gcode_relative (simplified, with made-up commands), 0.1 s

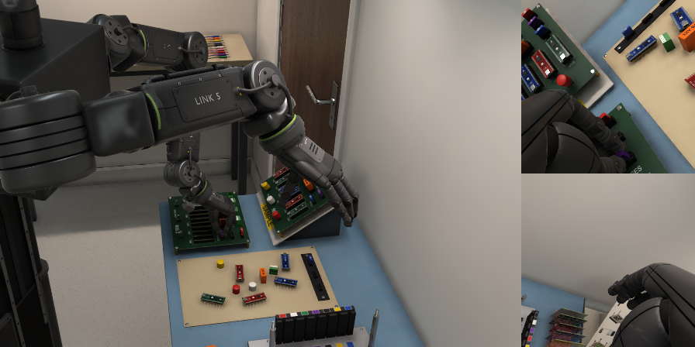R 560 -100 502, 0 0 -100, 100 0 0, 81, tips 13 -10 103, 18 89 104, 3 90 105, -11 90 102, -24 88 86. L 274 373 44, 0 0 -100, -91 -42 0, 0, tips 12 -32 104, 20 -44 106, 5 -45 105, -8 -34 53, -18 -33 48. Base. Camera 640 -829 1020, -19 82 -54, 97 24 3

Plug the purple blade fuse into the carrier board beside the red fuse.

T2 G91 G1 X0.0 Y0.0 Z0.0 A0.0 B0.0 C0.0 S0.5
